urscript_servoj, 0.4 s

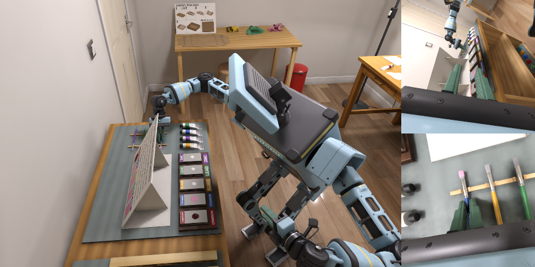R joints 131 93 -98 98 -67 71 -60, 458 -501 26, 23 41 -88, 87 -49 0, 8. L joints 70 72 -24 114 -29 71 -149, 416 231 192, -13 -97 -21, -12 22 -97, 28. Torso joints 258. Base. Camera 887 565 972, -42 -65 -63, -83 55 -1
servoj([2.2783, 1.6215, -1.7177, 1.7187, -1.1678, 1.2373, -1.0436]) # right
rq_move(237) # right
servoj([1.2209, 1.2484, -0.4162, 1.9941, -0.5039, 1.2401, -2.6037]) # left
rq_move(190) # left
set_torso([0.258])
set_base([0.000, 0.000, 0.0000])

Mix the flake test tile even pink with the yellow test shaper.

servoj([2.2784, 1.6216, -1.7166, 1.7186, -1.1676, 1.2385, -1.0434]) # right
rq_move(195) # right
